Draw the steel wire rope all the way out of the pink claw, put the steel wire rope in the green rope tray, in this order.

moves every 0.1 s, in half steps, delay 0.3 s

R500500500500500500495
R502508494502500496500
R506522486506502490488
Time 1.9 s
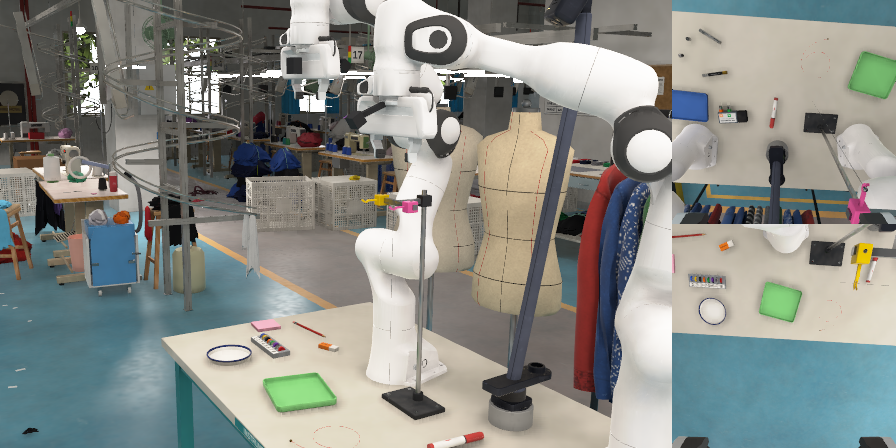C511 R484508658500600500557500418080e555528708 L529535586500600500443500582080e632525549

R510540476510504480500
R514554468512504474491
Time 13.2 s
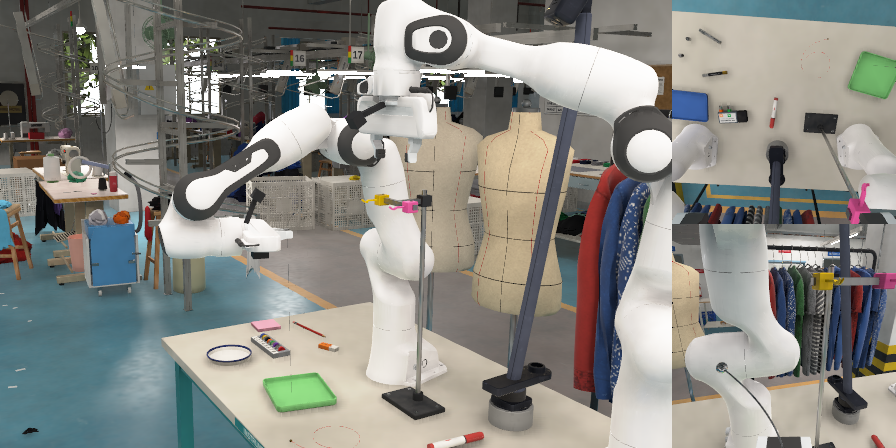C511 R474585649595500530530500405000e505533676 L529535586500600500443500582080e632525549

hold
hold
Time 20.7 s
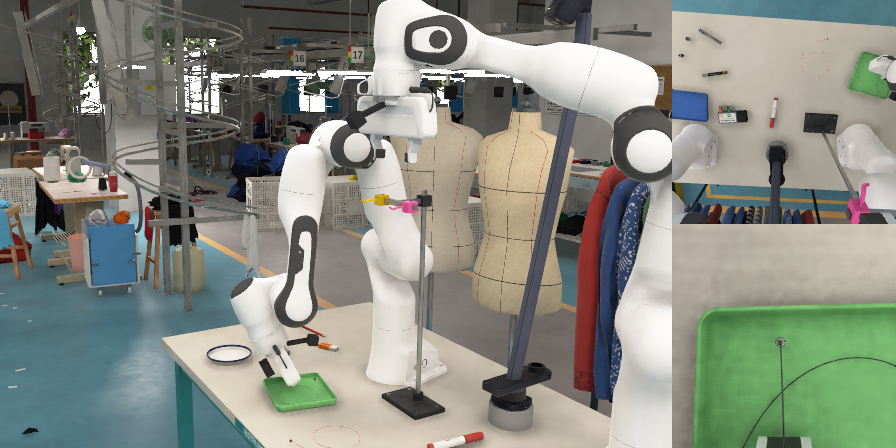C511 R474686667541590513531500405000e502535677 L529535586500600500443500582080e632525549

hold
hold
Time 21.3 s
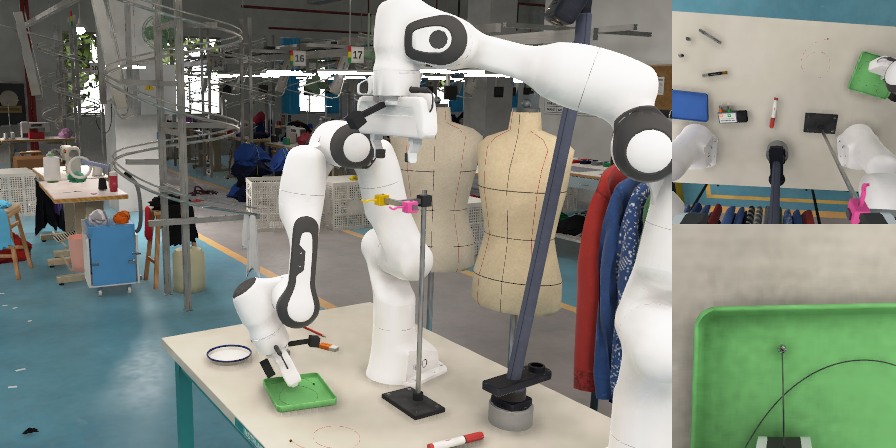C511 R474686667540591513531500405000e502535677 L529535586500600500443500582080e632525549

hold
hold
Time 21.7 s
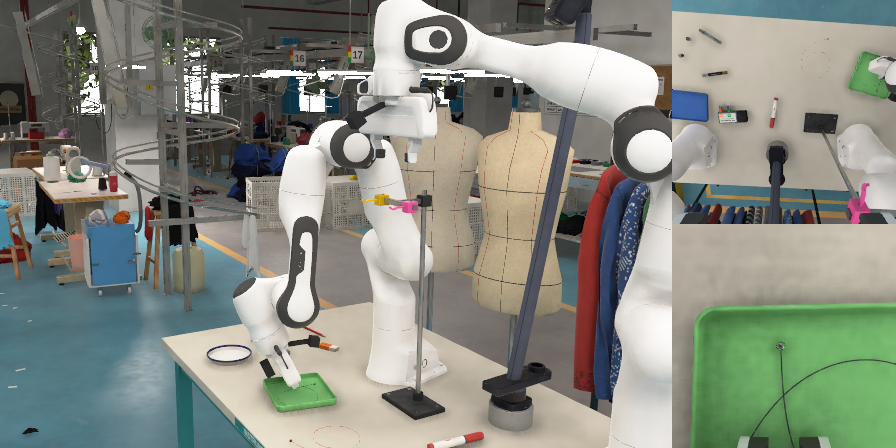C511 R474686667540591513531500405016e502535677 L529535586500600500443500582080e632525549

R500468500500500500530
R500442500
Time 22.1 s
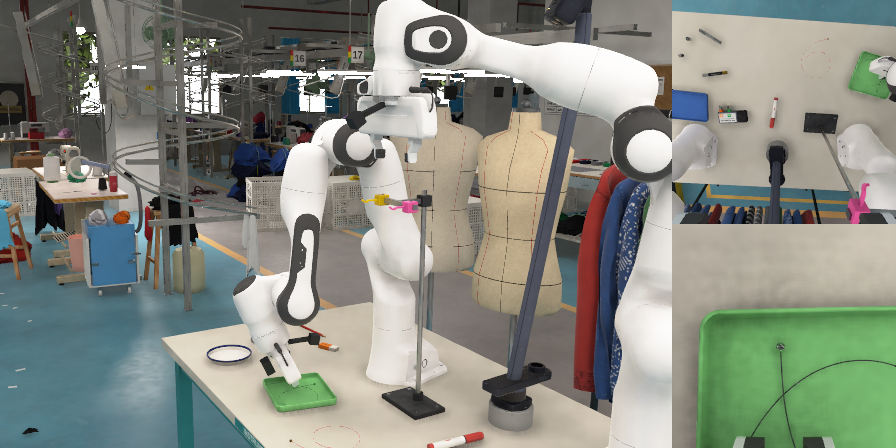C511 R474683667540591513531500405034e506533679 L529535586500600500443500582080e632525549

R500406500
R500418500
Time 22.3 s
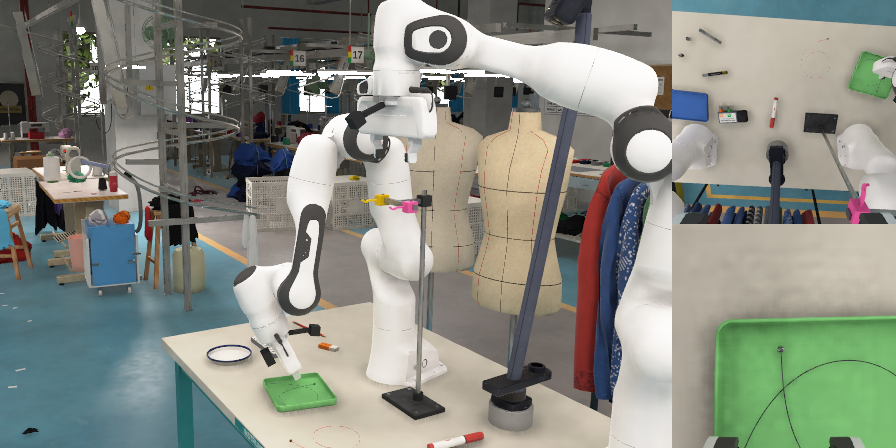C511 R474677667540591512531500405056e510531681 L529535586500600500443500582080e632525549

R500438500
R500468500
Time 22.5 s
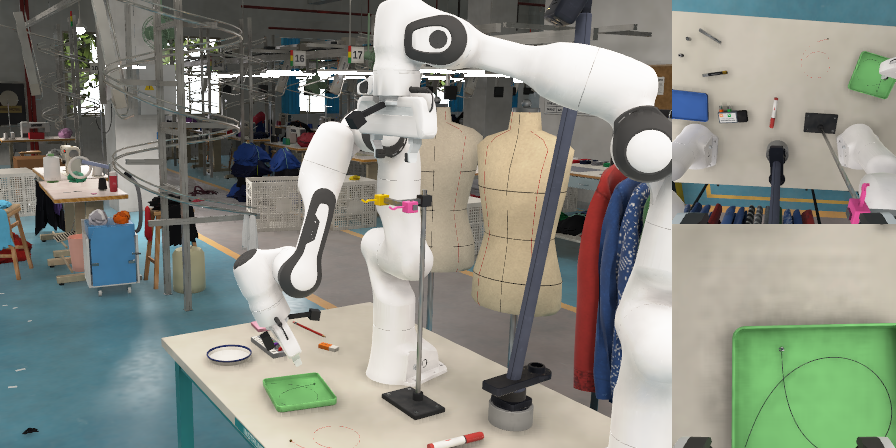C511 R474663667539591512531500405080e526526689 L529535586500600500443500582080e632525549

R498490500
R500500500
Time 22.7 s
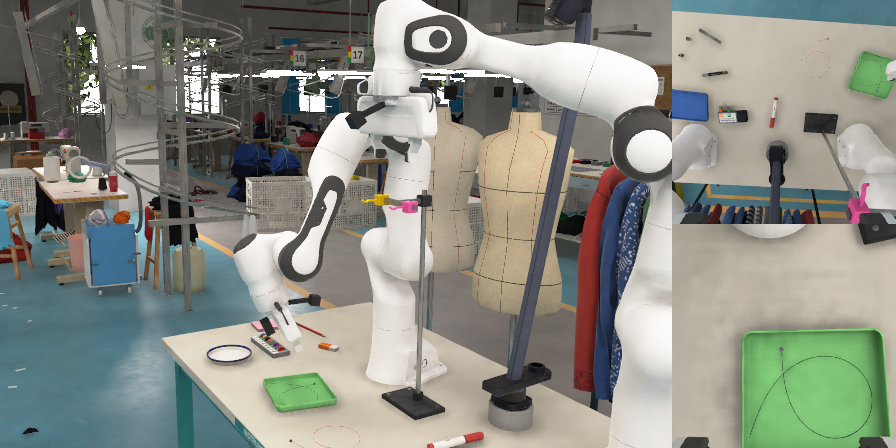C511 R474656667539591512531500405080e533525692 L529535586500600500443500582080e632525549

hold
hold
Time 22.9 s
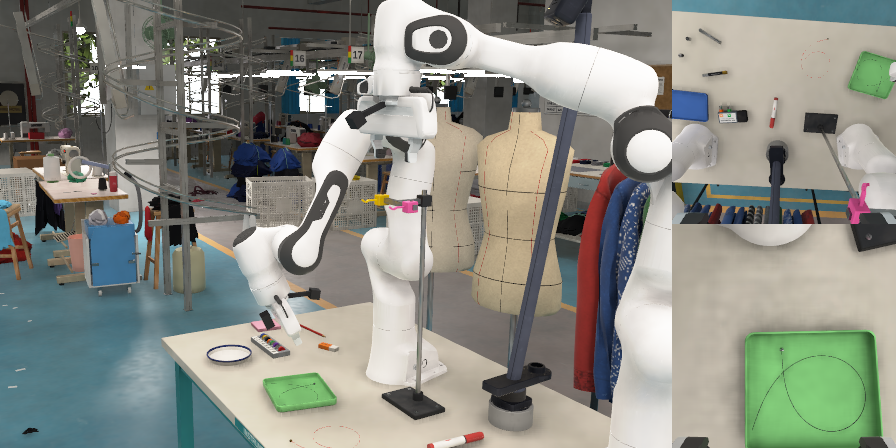C511 R474655667540591512531500405080e534525693 L529535586500600500443500582080e632525549

hold
hold
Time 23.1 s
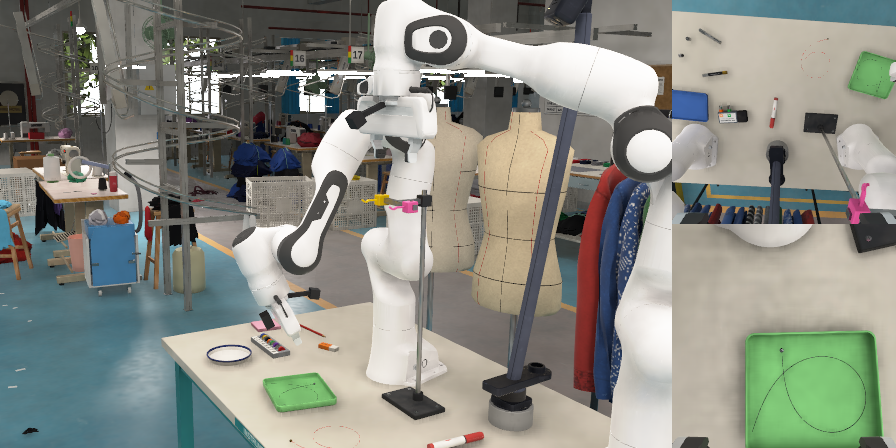C511 R474655667540591513530500405080e534525692 L529535586500600500443500582080e632525549

hold
hold
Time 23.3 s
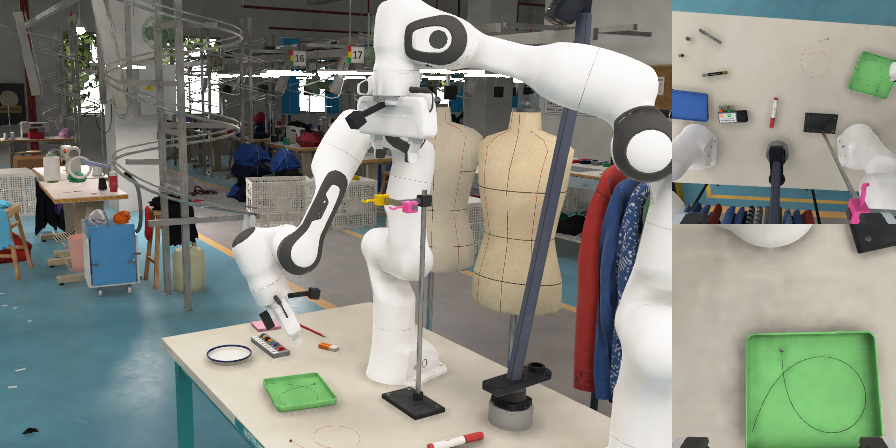C511 R474655667540591513531500405080e534525692 L529535586500600500443500582080e632525549

hold
hold
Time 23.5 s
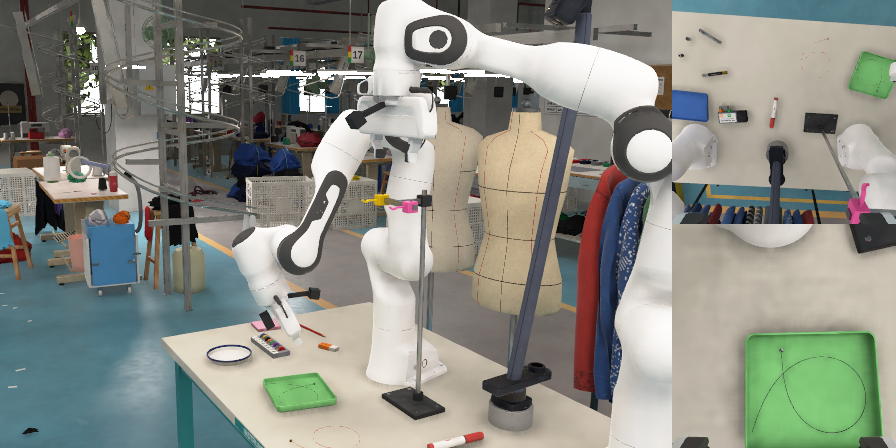C511 R474655667540591513531500405080e534525692 L529535586500600500443500582080e632525549

hold
hold
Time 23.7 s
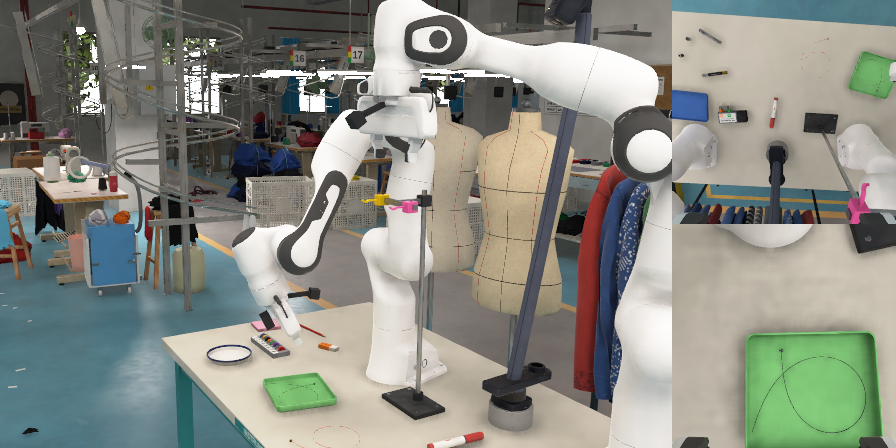C511 R474655667540591513531500405080e534525692 L529535586500600500443500582080e632525549

hold
hold
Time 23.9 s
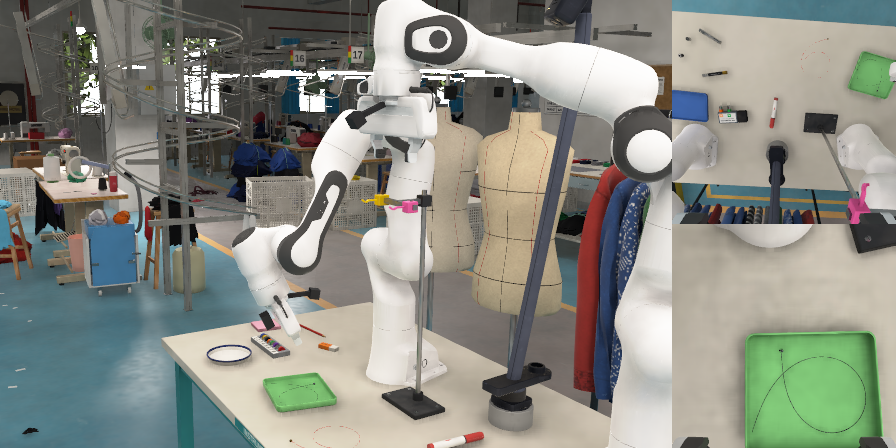C511 R474655667540591513531500405080e534525692 L529535586500600500443500582080e632525549

hold
hold
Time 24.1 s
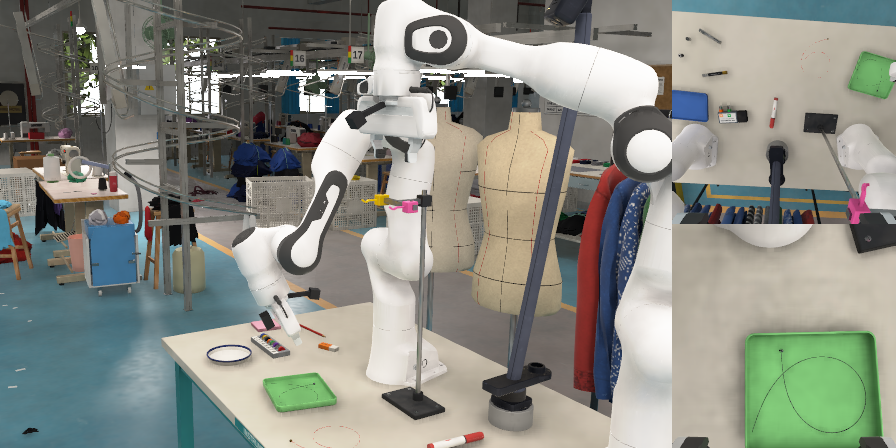C511 R474655667540591513531500405080e534525692 L529535586500600500443500582080e632525549

hold
hold
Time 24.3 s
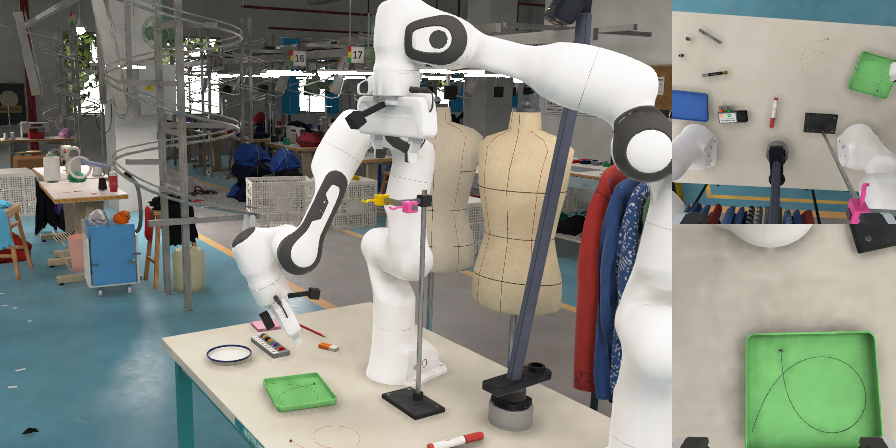C511 R474655667540591513531500405080e534525692 L529535586500600500443500582080e632525549

hold
hold
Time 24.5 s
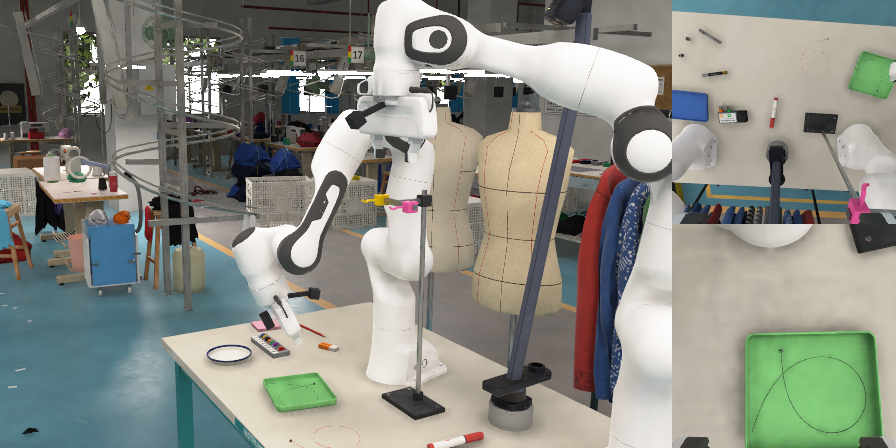C511 R474655667540591513531500405080e534525692 L529535586500600500443500582080e632525549

hold
hold
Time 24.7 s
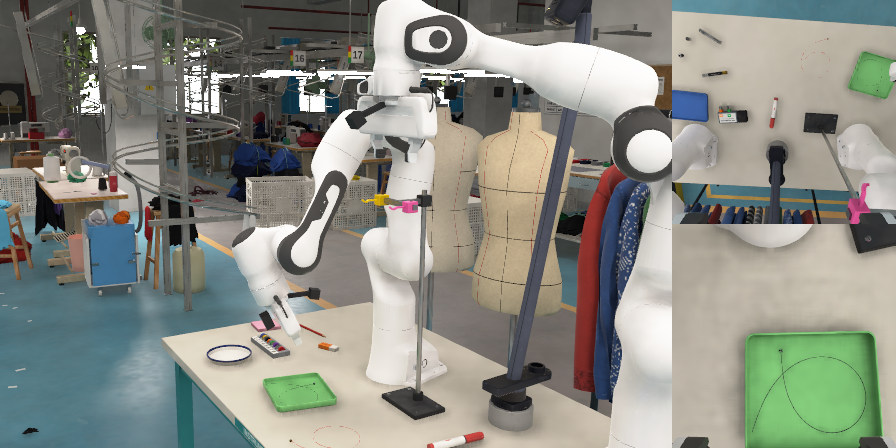C511 R474655667540591513531500405080e534525692 L529535586500600500443500582080e632525549

hold
hold
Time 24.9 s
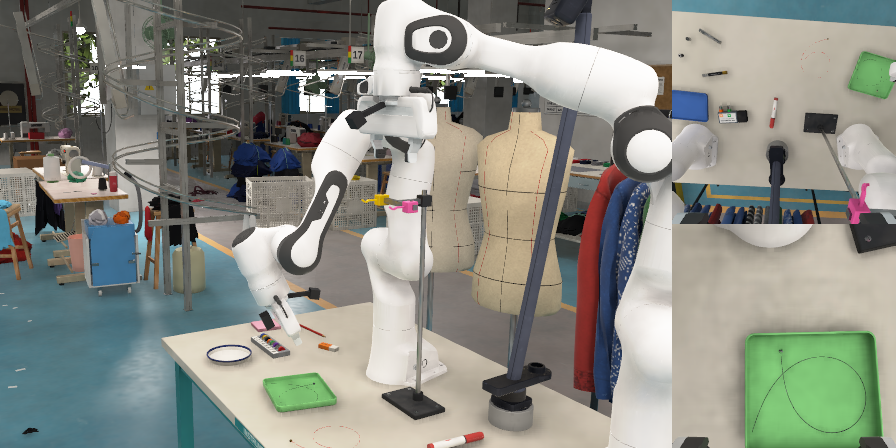C511 R474655667540591513531500405080e534525692 L529535586500600500443500582080e632525549

hold
hold
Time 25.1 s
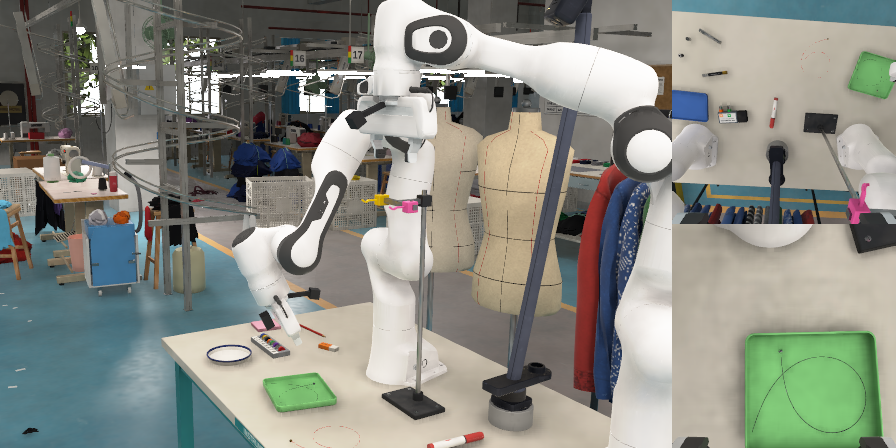C511 R474655667540591513531500405080e534525692 L529535586500600500443500582080e632525549

hold
hold
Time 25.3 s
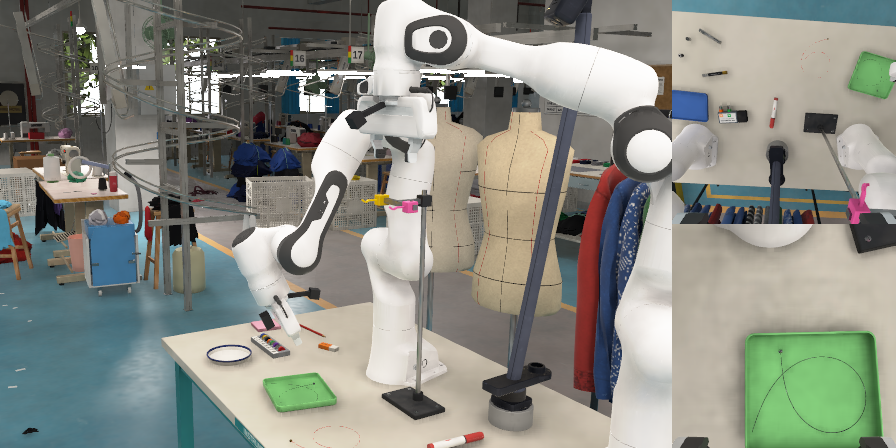C511 R474655667540591513531500405080e534525692 L529535586500600500443500582080e632525549

hold
hold
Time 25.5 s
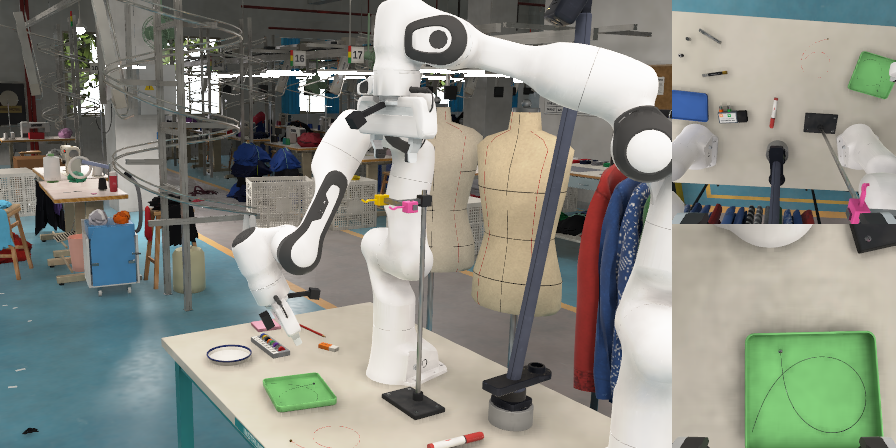C511 R474655667540591513531500405080e534525692 L529535586500600500443500582080e632525549

hold
hold
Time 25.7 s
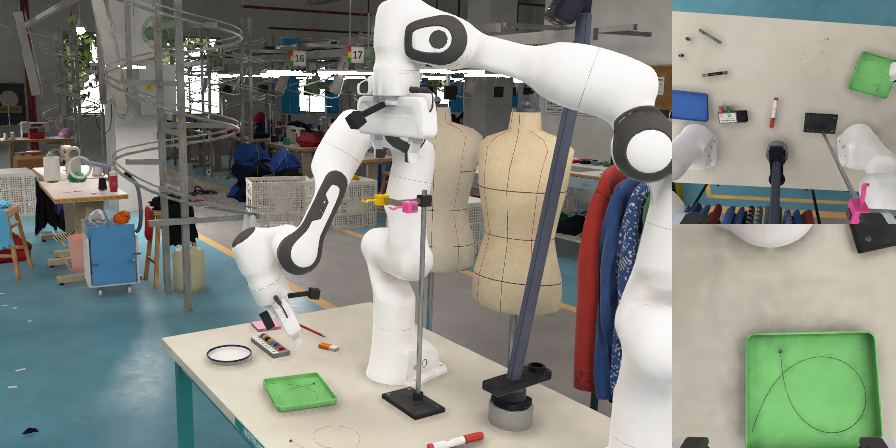C511 R474655667540591513531500405080e534525692 L529535586500600500443500582080e632525549

hold
hold
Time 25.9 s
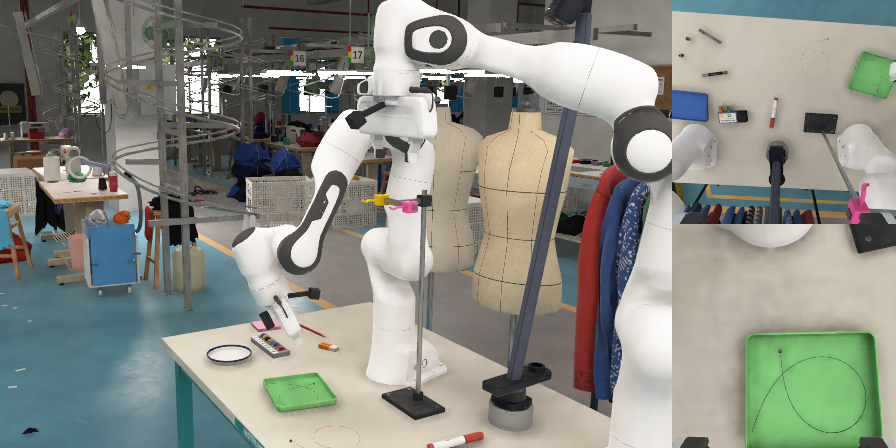C511 R474655667540591513531500405080e534525692 L529535586500600500443500582080e632525549

hold
hold
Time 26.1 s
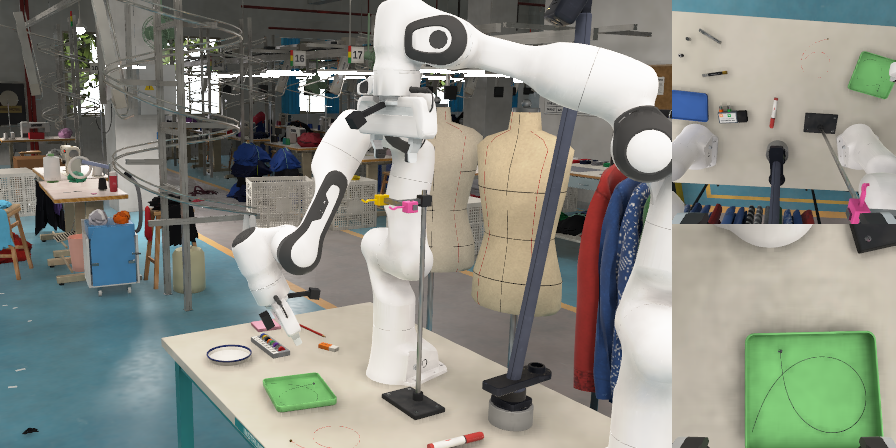C511 R474655667540591513531500405080e534525692 L529535586500600500443500582080e632525549

hold
hold
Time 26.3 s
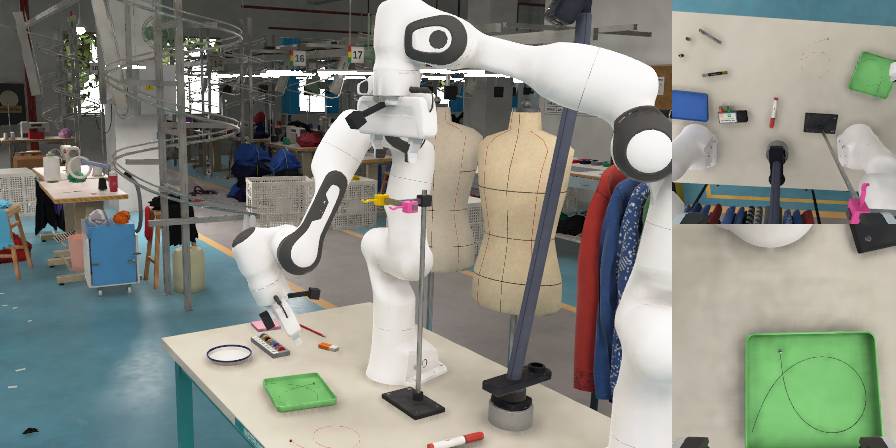C511 R474655667540591513531500405080e534525692 L529535586500600500443500582080e632525549

hold
hold
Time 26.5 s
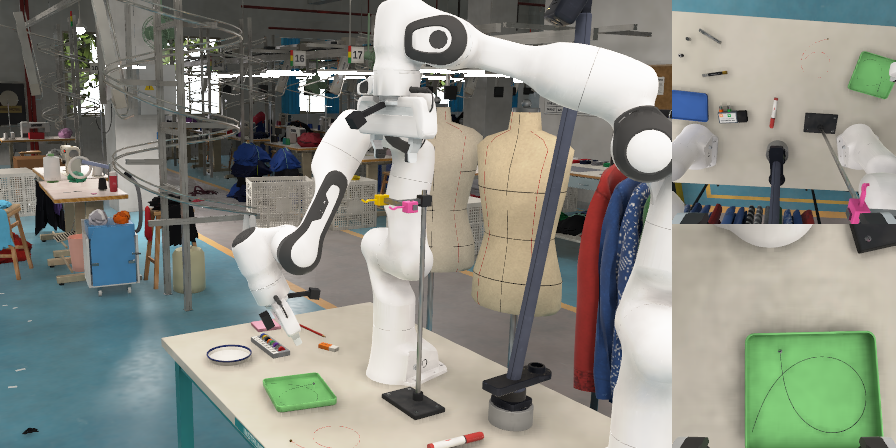C511 R474655667540591513531500405080e534525692 L529535586500600500443500582080e632525549

hold
hold
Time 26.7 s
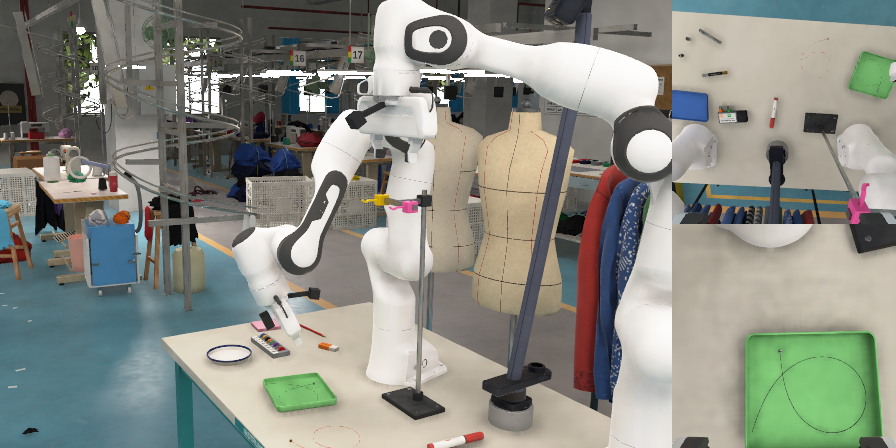C511 R474655667540591513531500405080e534525692 L529535586500600500443500582080e632525549

hold
hold
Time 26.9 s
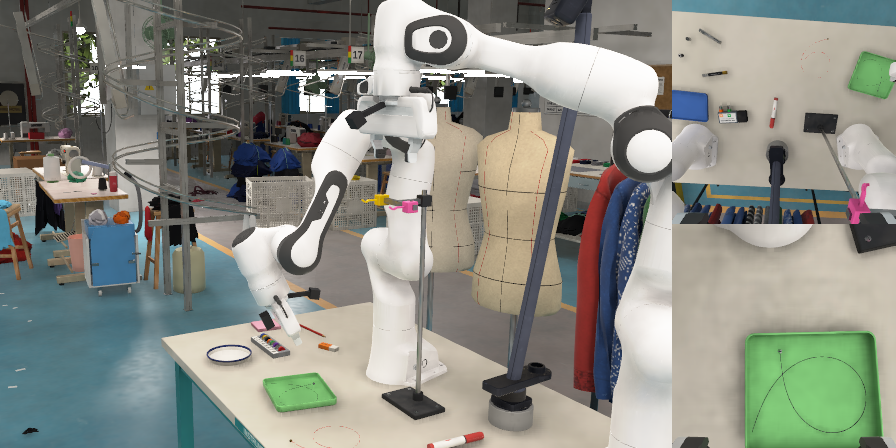C511 R474655667540591513531500405080e534525692 L529535586500600500443500582080e632525549

hold
hold
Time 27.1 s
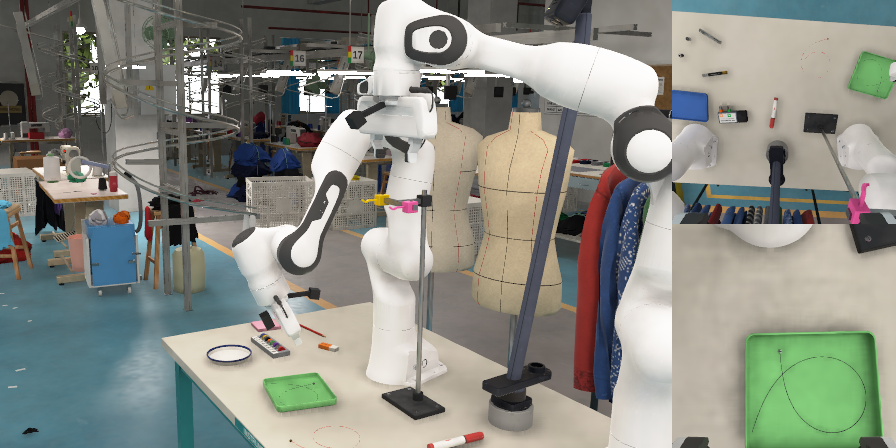C511 R474655667540591513531500405080e534525692 L529535586500600500443500582080e632525549

hold
hold
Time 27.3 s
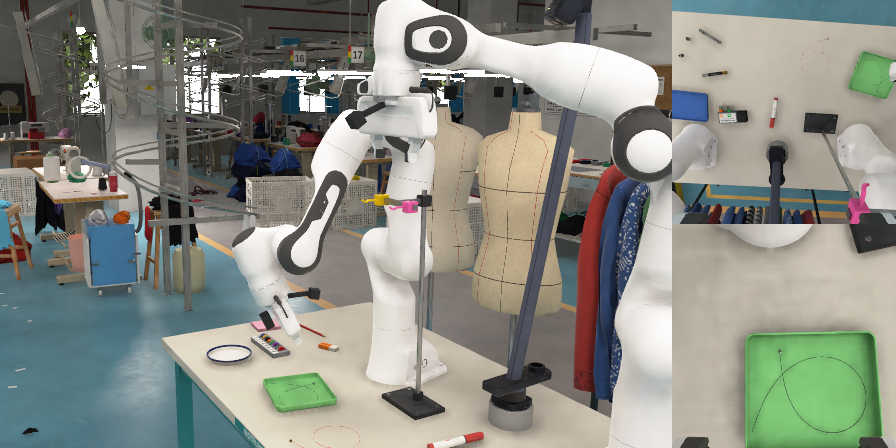C511 R474655667540591513531500405080e534525692 L529535586500600500443500582080e632525549

hold
hold
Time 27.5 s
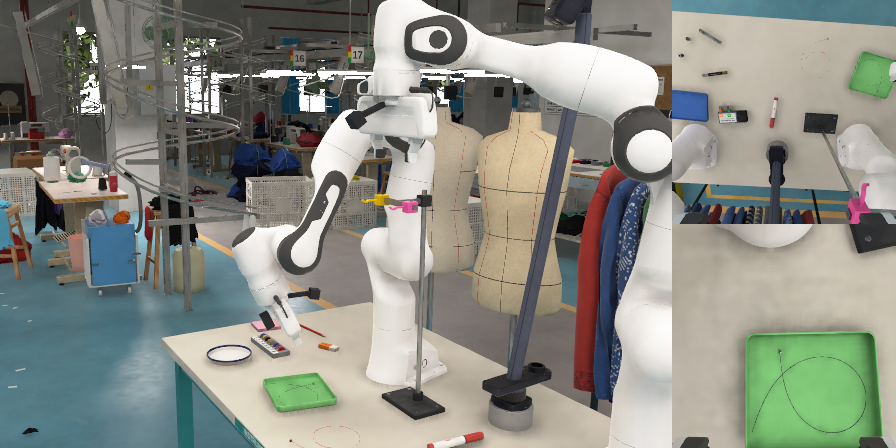C511 R474655667540591513531500405080e534525692 L529535586500600500443500582080e632525549

hold
hold
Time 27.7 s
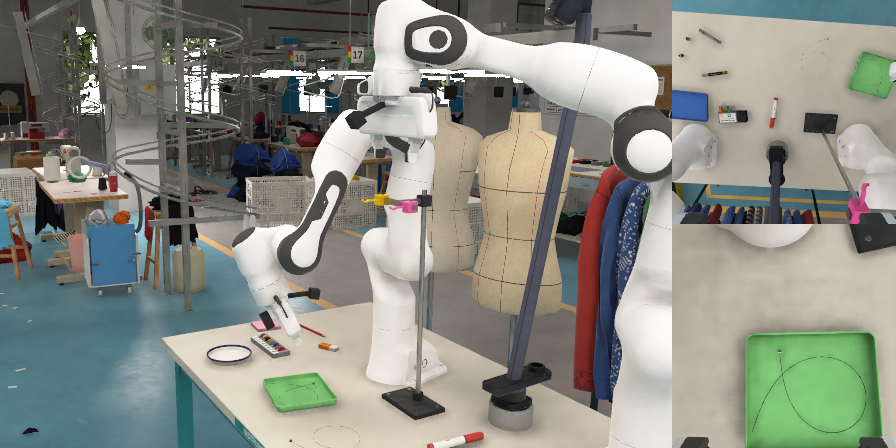C511 R474655667540591513531500405080e534525692 L529535586500600500443500582080e632525549

hold
hold
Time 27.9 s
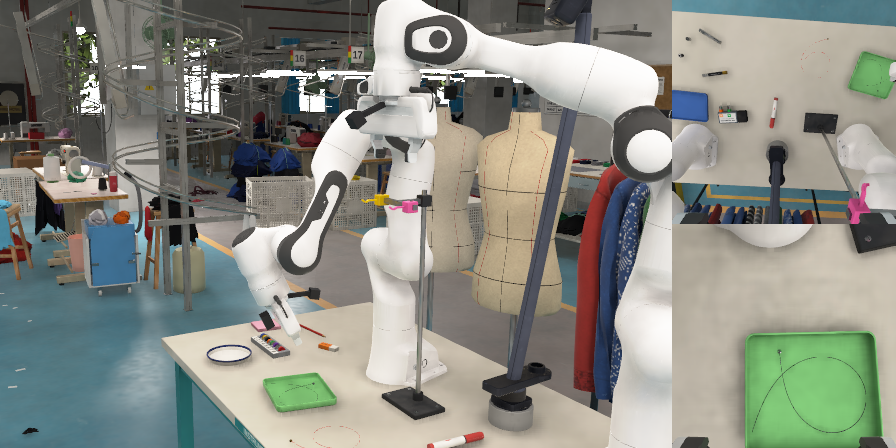C511 R474655667540591513531500405080e534525692 L529535586500600500443500582080e632525549

hold
hold
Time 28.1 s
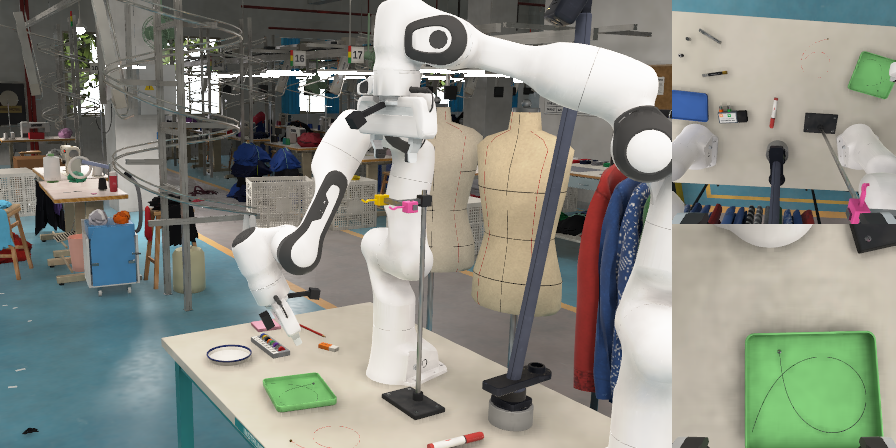C511 R474655667540591513531500405080e534525692 L529535586500600500443500582080e632525549

hold
hold
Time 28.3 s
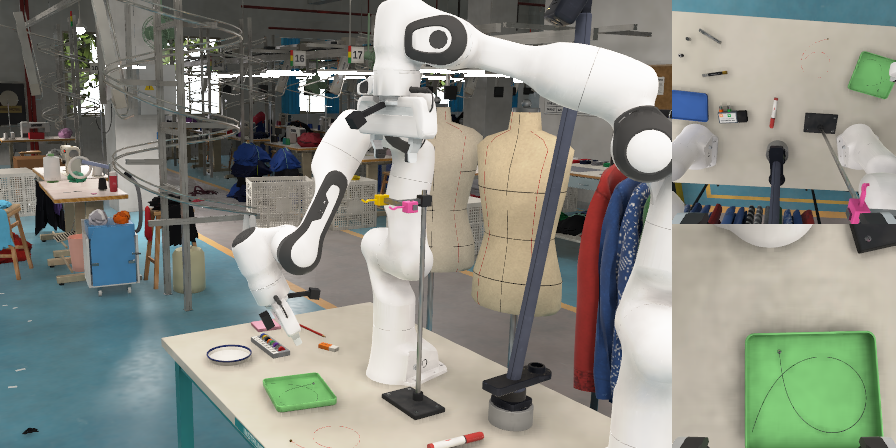C511 R474655667540591513531500405080e534525692 L529535586500600500443500582080e632525549

hold
hold
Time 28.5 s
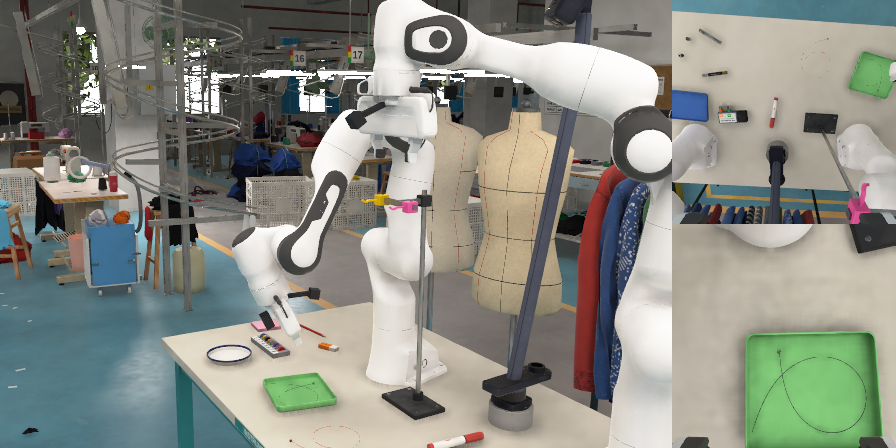C511 R474655667540591513531500405080e534525692 L529535586500600500443500582080e632525549

hold
hold
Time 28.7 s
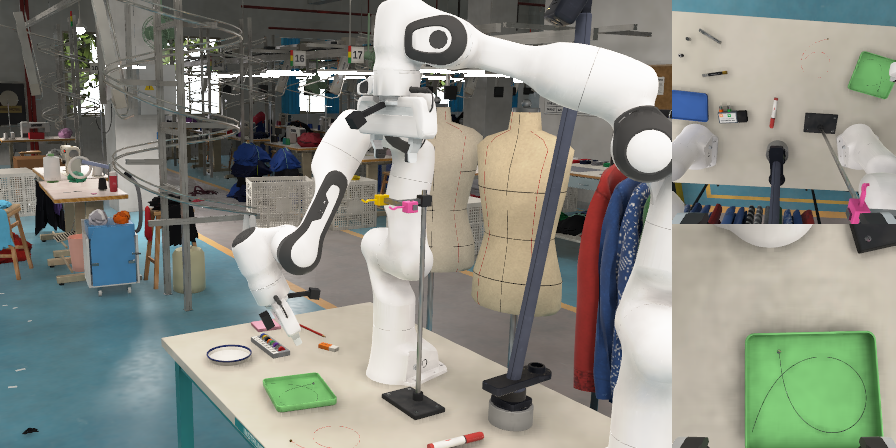C511 R474655667540591513531500405080e534525692 L529535586500600500443500582080e632525549

hold
hold
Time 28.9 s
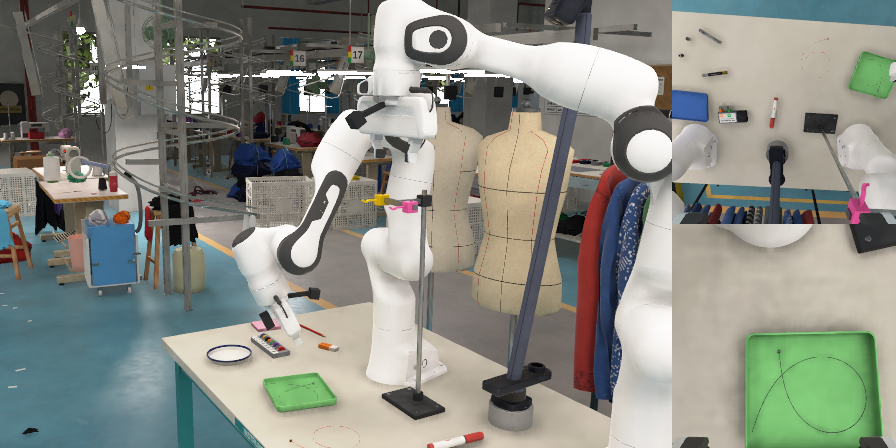C511 R474655667540591513531500405080e534525692 L529535586500600500443500582080e632525549

hold
hold
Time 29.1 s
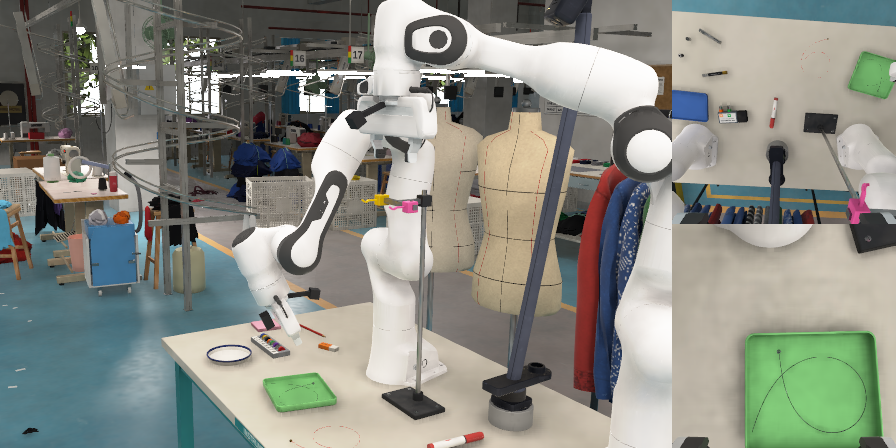C511 R474655667540591513531500405080e534525692 L529535586500600500443500582080e632525549

hold
hold
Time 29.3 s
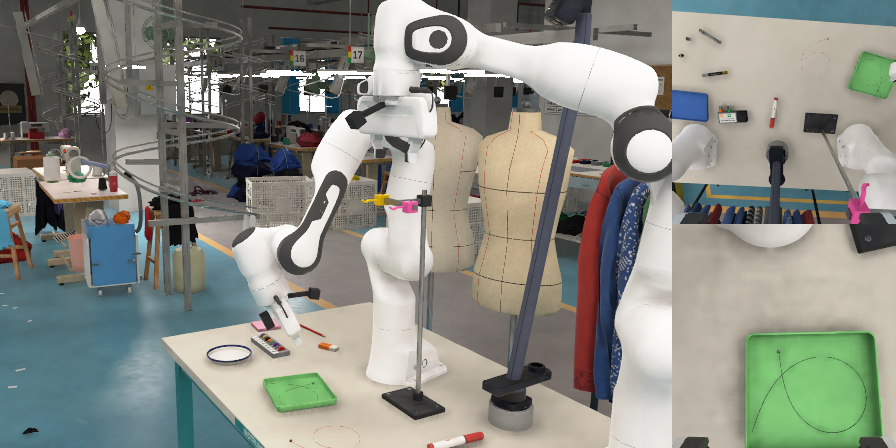C511 R474655667540591513531500405080e534525692 L529535586500600500443500582080e632525549

done
